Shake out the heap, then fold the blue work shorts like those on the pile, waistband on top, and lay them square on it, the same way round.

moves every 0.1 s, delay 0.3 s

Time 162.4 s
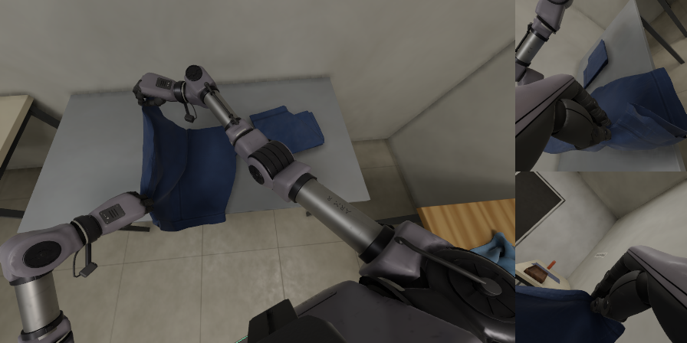C568 R403611356420559510440420499000t515537625i521549625m505549626r489547621l472548610e507595292 L414633272488594533415508447000t514462625i521448626m505448628r489453622l472452609e398622175 E475569

R492497498499503503500 L493500500
R496499499
L499500500
hold
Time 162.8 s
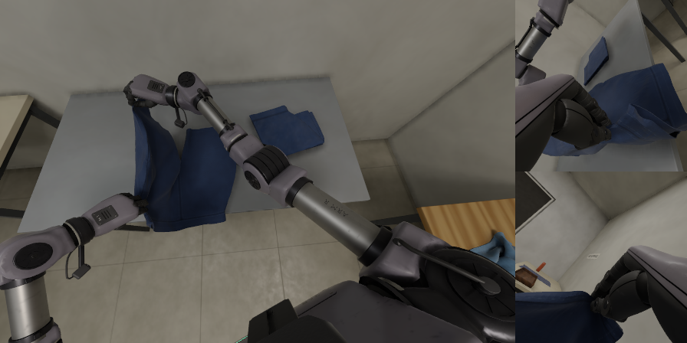C568 R398609354417555514445416503000t515537625i521549625m505549626r489547621l472548610e505596289 L410634272488594533416508446000t514462625i521448626m505448628r489453622l472452609e396620173 E475569

hold
hold
hold
hold
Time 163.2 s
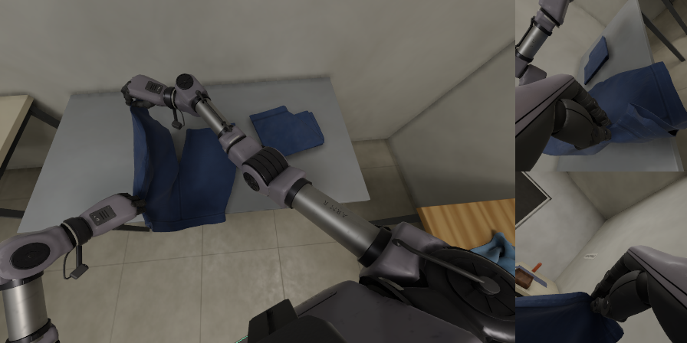C568 R398609354417554515446416503000t515537625i521549625m505549626r489547621l472548610e505596289 L410634272488594533416508446000t514462625i521448626m505448628r489453622l472452609e396620173 E475569

hold
hold
hold
hold
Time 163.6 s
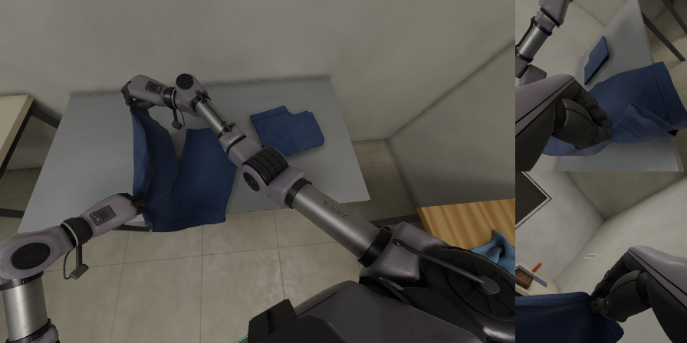C568 R398609354417554515446416503000t515537625i521549625m505549626r489547621l472548610e505596289 L410634272488594533416508446000t514462625i521448626m505448628r489453622l472452609e396620173 E475569

hold
hold
hold
hold
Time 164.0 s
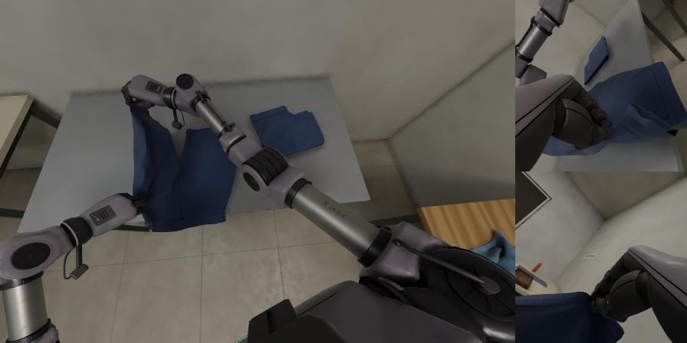C568 R398609354417554515446416503000t515537625i521549625m505549626r489547621l472548610e505596289 L410634272488594533416508446000t514462625i521448626m505448628r489453622l472452609e396620173 E475569

hold
hold
hold
R502501501500499499500 L502500500
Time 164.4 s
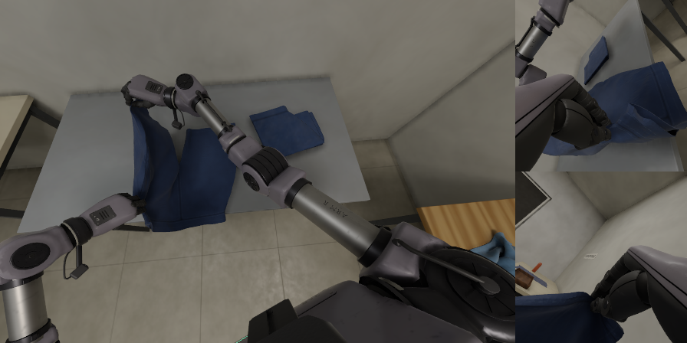C568 R398609354417554515446416503000t515537625i521549625m505549626r489547621l472548610e505596289 L410634272488594533416508446000t514462625i521448626m505448628r489453622l472452609e396620173 E475569

R505503502 L505501501
R509505504501498498500 L508502501
R511507504501498497500 L509502501
R513507505501497497500 L511503501500501500500
R514509505500496496500 L512503502
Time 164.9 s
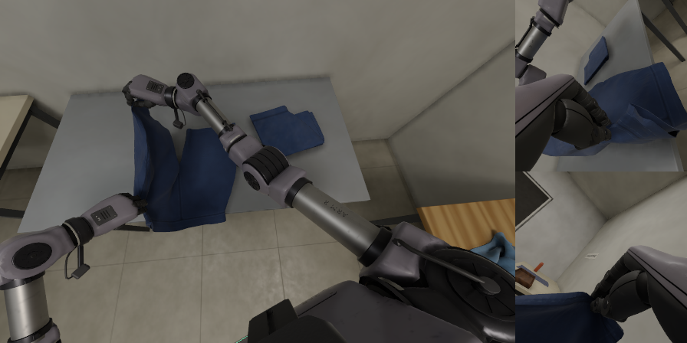C568 R399610355418555514445417503000t515537625i521549625m505549626r489547621l472548610e506597290 L411634272488594533416508446000t514462625i521448626m505448628r489453622l472452609e397621174 E475569

R516510506501496496500 L514504502499501501500
R518512506501496495500 L515505503
R520515506500496495500 L516507502500501500500
R519515505500497495500 L516507502500501500500
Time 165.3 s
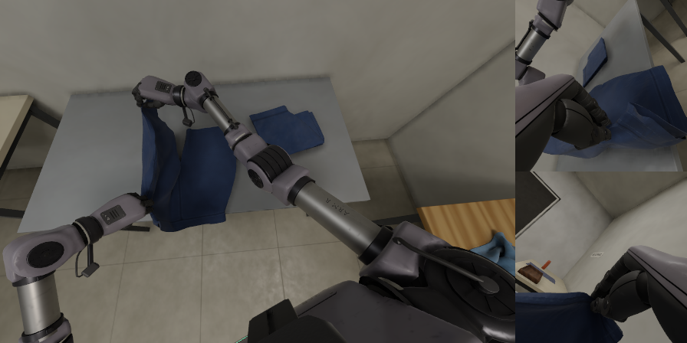C568 R405614357420559510440420499000t515538625i521549625m505549626r489547621l472548610e509597292 L416635272488594533416508446000t514462625i521448626m505448628r489453622l472452609e400625176 E475569

R519517505500498495500 L516508502499502500500
R518517504500498496500 L515509503498502500500
R518518504500499496500 L514509503498502500500
R518519503500500496500 L515510503498502500500
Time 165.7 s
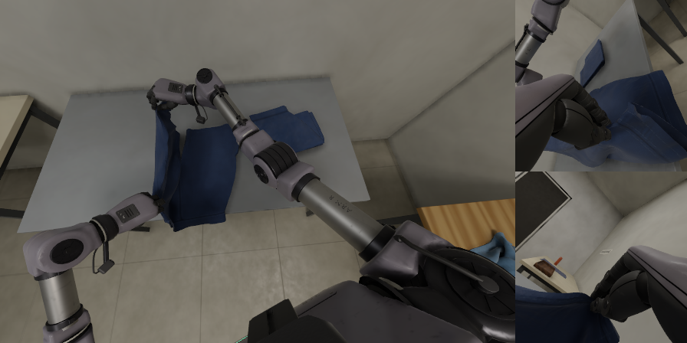C568 R414620359425565507434425495000t514538625i521549625m505549626r489547621l472548610e513600294 L423638273487594532415507448000t514462625i521448626m505448628r489453622l472452609e406631179 E475569

R518519503500499496500 L514512502498503499500
R518519503500499495500 L513513502498503499500
R518520504500499495500 L513513503498502500500
R517520503500499496500 L513513502498502500500
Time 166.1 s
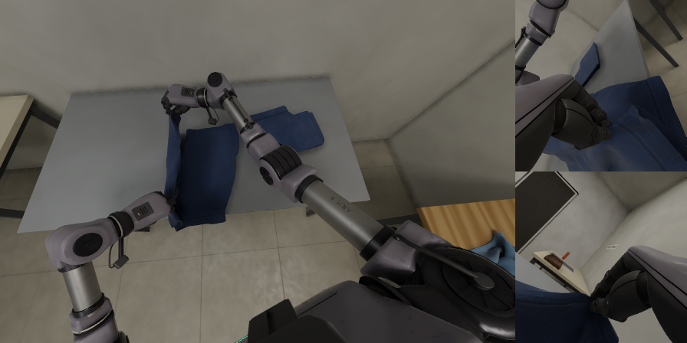C568 R422629360428570506430429494000t514538625i521549625m505549626r489547621l472548610e517605294 L429643275488595530413505450000t514462625i521448626m505448628r489453622l472452609e414637184 E475569

R517520503500499496500 L513514502498503499500
R517519503500500496500 L513514502498502499500
R517519504500500495500 L513514503498502500500
R518519504500499495500 L513514502498503500500
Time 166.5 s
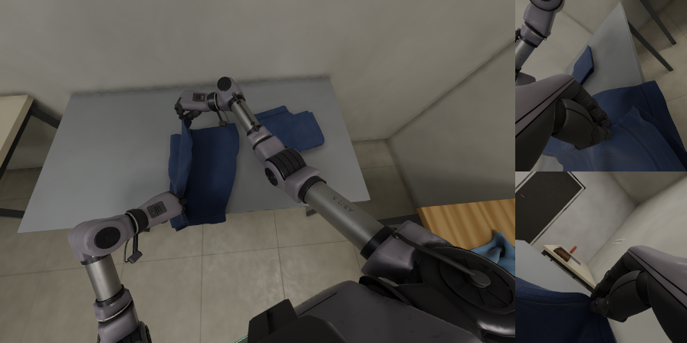C568 R430637362433574505426433493000t514538625i521549625m505549626r489547621l472548610e520608295 L435649275490596528411505454000t514462625i521448626m505448628r489453622l472452609e422642186 E475569

R519518505500499496500 L512513503498503500500
R519517505500500496500 L513513503498502500500
R519517506501500496500 L514512503498502499500
R519517506501499496500 L514512502497503499500
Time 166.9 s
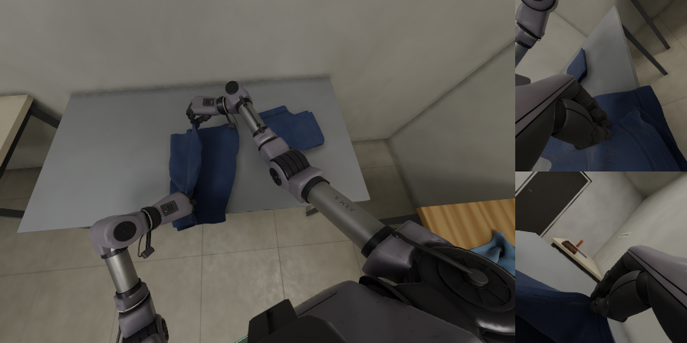C568 R437646363438579504421439492000t514538625i521549625m505549626r489547621l472548610e524610296 L441655276492596525410504457000t514462625i521448626m505448628r489453622l472452609e430646189 E475569

R518516507500499495500 L513512503497504500500
R519516507500500495500 L514512504497504500500
R519517506500500496500 L514511503497504500500
R520517506500499496500 L514511502498504500500
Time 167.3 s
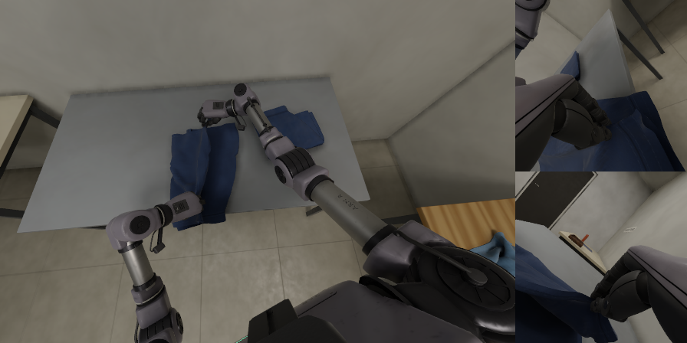C568 R446654366443582505418443491000t514538625i521549625m505549626r489547621l472548610e527609299 L447661277494597522408503461000t514462625i521448626m505448628r489453622l472452609e439649192 E475569

R520516506500499495500 L514512503498504500500
R519516505501500495500 L514511504497503500500
R519517503501500496500e504485510 L514510503497503500500
R518516501500499496500e505490506 L513510502498504500500
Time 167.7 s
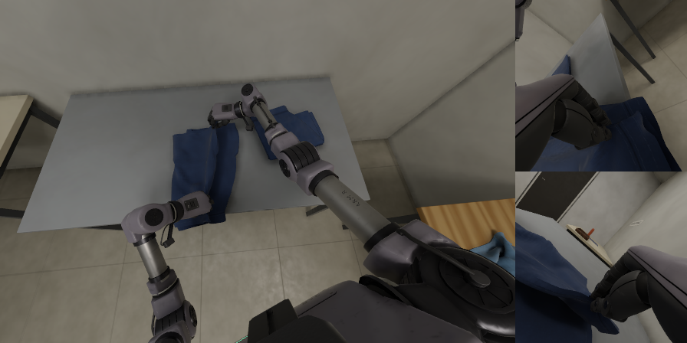C568 R455661369448585504415449490000t514538625i521550625m505549626r489547621l472548610e530605302 L453666279495598519406501466000t514462625i521448626m505448628r489453622l472452609e447650196 E475569

R516512501500499496500e504494505 L512509504498503501500
R514513499e504496504 L511508503497502502500
R512510499500500498500e504499502 L510506502497501502500
R510509500500500498500 L509505501498501502500
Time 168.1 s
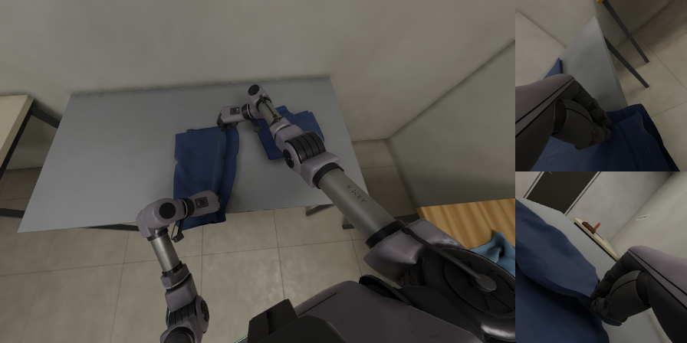C568 R463668370454589505412454489000t514538625i521550625m505549626r489547621l472548610e532602305 L459671280495599515404500471000t514462625i521448626m505448628r489453622l472452609e454651199 E475569

R508507499500499498500 L506504501498501502500
R506507499 L505503501
R503503501500500499500e502505499
Re501502499 L501500500
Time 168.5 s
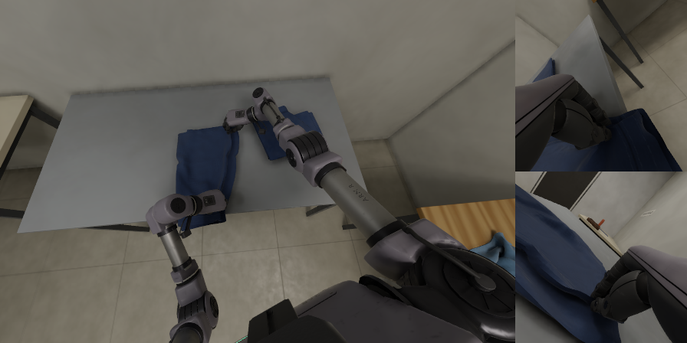C568 R468673369456590504410457489000t514538625i521550625m505549626r489547621l472548610e534604305 L463674281492599512404496473000t514462625i521448626m505448628r489453622l472452609e460651201 E475569

hold
hold
hold
hold
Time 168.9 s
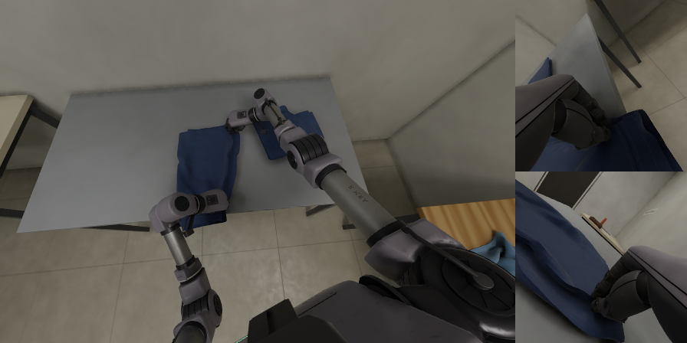C568 R469673369457590504410458489000t514538625i521550625m505549626r489547621l472548610e534605305 L464674281492599511404495473000t514462625i521447626m505448628r489453622l472452609e461651201 E475569

R502498501e504514492 L501500500
R503496501501501500500e508529485
R506496499502502500500 L502499500
R507496498502502501500 L502499500
R508497498502502501500 L502499501
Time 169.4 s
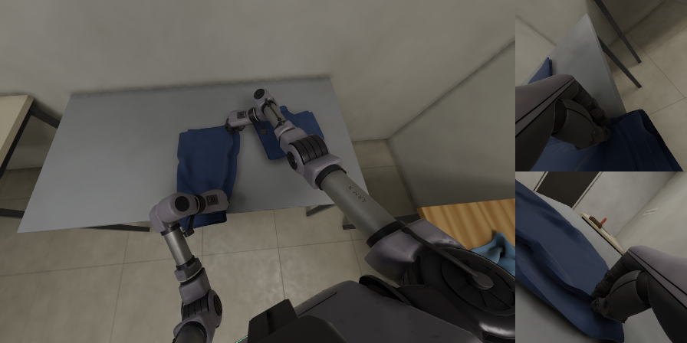C568 R469673369457590504410458489000t514538625i521550625m505549626r489547621l472548610e536611302 L464674281492599511404495473000t514462625i521448626m505448628r489453622l472452609e461651201 E475569

R508498499 L502499501
R508501500
R508503501 L501499501
R507504500 L501499501
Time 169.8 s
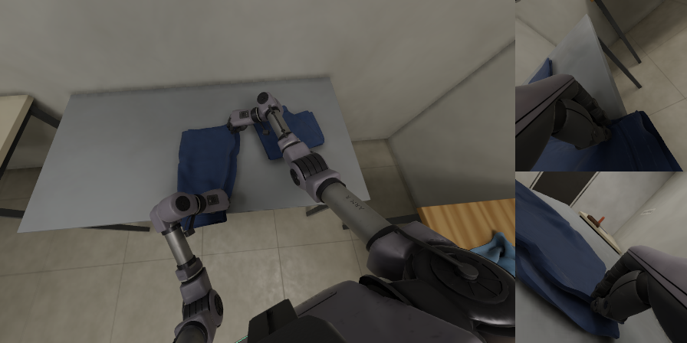C568 R472671369457590508410458490000t514538625i521550625m505549626r489547621l472548610e540621296 L464673281492599511404495473000t514462625i521447626m505448628r489453622l472452609e462651202 E475569

R506504500 L502499500
R503503500
hold
hold
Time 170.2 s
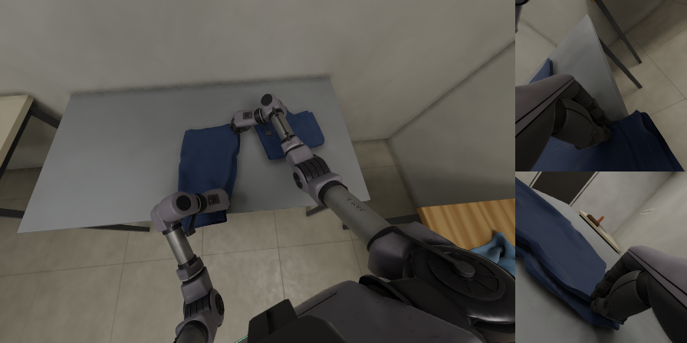C568 R475672369457590508410458490000t514538625i521550625m505549626r489547621l472548610e542622296 L465673281492599511404495473000t514462625i521447626m505448628r489453622l472452609e463651202 E475569

hold
R501501500t505533484i498481491m500489494 L500501500t505466484
R501502500t503522490i499490495m500497496r499506501l499505500 L501502501t503477490i499510495m500506495r500495500l499494501
Rt501502497i501509501m500510499r499514501l497516501 L501502500t502498497i501494498m500490499r499487501l497485501
Rt501487499i502518500m500519499r498522500l496518500 L501501500t501513499i502484499m500485498r498479500l496481501
